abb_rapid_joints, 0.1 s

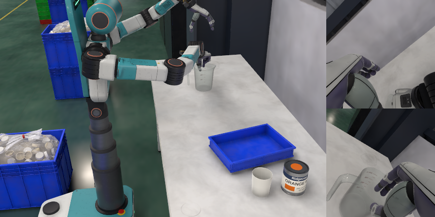R joints 83 2 -83 71 72 -43 7, 582 240 162, 10 21 -97, 44 87 23, 23, tips 15 28 122, 24 66 123, 6 66 123, -9 31 78, -18 32 70. L joints 100 45 -62 98 69 -98 46, 578 198 394, 0 0 -100, -100 0 0, 93, tips 15 10 122, 21 -103 119, 4 -105 123, -13 -106 119, -28 -102 98. Torso joints 380. Camera 237 -1602 895, 6 88 -47, 100 -8 -4
T_ROB_R: MoveAbsJ [83.2,2.2,-82.7,70.8,72.1,-42.7,7.0], vmax, fine, tool0;
T_ROB_R: g_MoveTo 22.6;
T_ROB_R: Set_thumb [15.2,28.5,122.2];
T_ROB_R: Set_index [23.8,65.6,122.9];
T_ROB_R: Set_middle [5.9,66.5,122.9];
T_ROB_R: Set_ring [-8.7,31.3,78.4];
T_ROB_R: Set_little [-18.1,32.1,70.4];
T_ROB_L: MoveAbsJ [99.8,45.2,-61.7,98.0,69.3,-97.6,46.0], vmax, fine, tool0;
T_ROB_L: g_MoveTo 93.1;
T_ROB_L: Set_thumb [15.0,9.7,122.0];
T_ROB_L: Set_index [21.2,-103.4,119.1];
T_ROB_L: Set_middle [4.0,-104.9,122.9];
T_ROB_L: Set_ring [-12.5,-105.6,119.4];
T_ROB_L: Set_little [-28.3,-101.5,98.4];
Set_torso [380.4];

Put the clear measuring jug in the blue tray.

T_ROB_R: MoveAbsJ [81.3,2.2,-83.3,70.5,70.7,-41.3,6.8], vmax, fine, tool0;
T_ROB_R: Set_thumb [15.4,28.5,122.2];
T_ROB_R: Set_index [23.4,65.7,122.9];
T_ROB_R: Set_middle [5.9,66.7,122.9];
T_ROB_R: Set_ring [-8.8,31.6,77.3];
T_ROB_R: Set_little [-17.9,32.4,69.8];
